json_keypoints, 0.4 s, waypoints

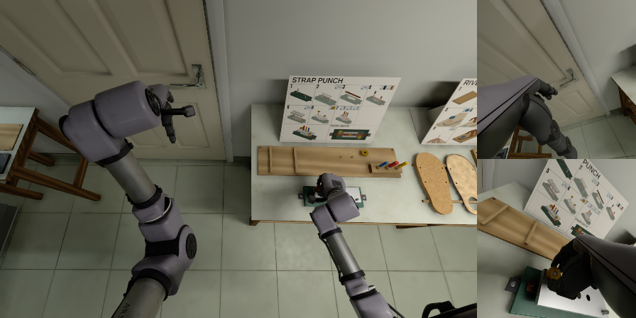R 335 -375 72, 0 0 -100, 87 -49 0, 20, tips 14 30 124, 22 66 125, 5 64 125, -12 43 56, -28 40 51. L 545 86 438, 0 1 -100, -100 1 0, 96, tips 15 12 123, 26 -105 124, 5 -106 125, -16 -106 122, -40 -102 103. Base. Camera 214 -13 918, 35 -9 -93, -24 -97 0
{"right": {"points": [335.6, -375.4, 191.9, 317.8, -365.6, 71.9, 352.7, -385.3, 71.8], "thumb": [13.8, 29.7, 123.9], "index": [22.1, 65.8, 125.2], "middle": [5.0, 63.9, 125.0], "ring": [-11.8, 43.5, 55.5], "little": [-27.7, 39.9, 50.7]}, "left": {"points": [544.4, 84.5, 558.5, 486.7, 86.0, 438.4, 602.7, 85.3, 438.6], "thumb": [15.0, 12.0, 123.1], "index": [25.9, -105.4, 124.4], "middle": [5.0, -106.2, 125.3], "ring": [-16.1, -106.3, 121.7], "little": [-39.7, -102.0, 103.2]}, "base": [0.0, 0.0, 0.000]}

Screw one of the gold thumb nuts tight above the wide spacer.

{"right": {"points": [336.5, -375.3, 192.8, 328.4, -365.5, 72.8, 344.7, -384.3, 72.8], "thumb": [21.6, 63.7, 107.9], "index": [20.2, 46.6, 118.2], "middle": [5.0, 47.1, 117.1], "ring": [-11.6, 42.8, 55.9], "little": [-27.3, 39.1, 51.4]}, "left": {"points": [544.7, 84.5, 558.5, 487.0, 86.0, 438.4, 602.9, 85.3, 438.6]}}
